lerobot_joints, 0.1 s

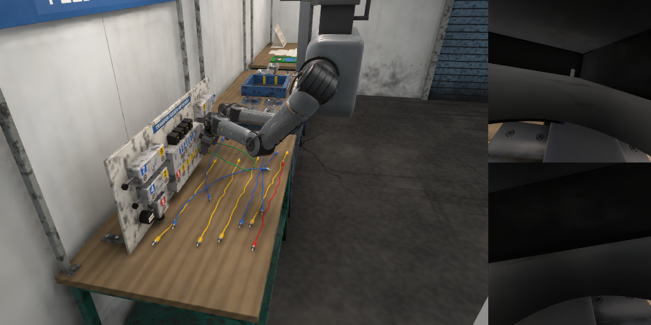R joints 13 -8 11 85 22 -74 -33, 573 -297 79, 37 0 -93, 0 -100 0, 14. L joints 32 -12 -42 60 -12 -69 59, 572 -131 108, 38 -16 -91, 0 -98 18, 14. Torso joints 592. Base. Camera 37 1250 871, 20 -85 -49, -98 -22 -2
{"right_j1.pos": 13.4, "right_j2.pos": -7.5, "right_j3.pos": 11.2, "right_j4.pos": 85.4, "right_j5.pos": 22.0, "right_j6.pos": -74.3, "right_j7.pos": -33.5, "right_grip.pos": 15, "left_j1.pos": 32.0, "left_j2.pos": -12.3, "left_j3.pos": -42.2, "left_j4.pos": 60.2, "left_j5.pos": -12.0, "left_j6.pos": -68.6, "left_j7.pos": 58.7, "left_grip.pos": 15, "t1.pos": 591.8, "forward.pos": 0.0, "left.pos": 0.0, "turn_left.pos": 0.0}

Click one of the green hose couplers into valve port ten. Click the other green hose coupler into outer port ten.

{"right_j1.pos": 13.3, "right_j2.pos": -7.6, "right_j3.pos": 11.3, "right_j4.pos": 85.5, "right_j5.pos": 22.0, "right_j6.pos": -74.4, "right_j7.pos": -33.5, "right_grip.pos": 28, "left_j1.pos": 31.9, "left_j2.pos": -12.2, "left_j3.pos": -42.4, "left_j4.pos": 60.5, "left_j5.pos": -11.9, "left_j6.pos": -68.6, "left_j7.pos": 58.7, "left_grip.pos": 28, "t1.pos": 591.8, "forward.pos": -0.2, "left.pos": 0.0, "turn_left.pos": 0.0}
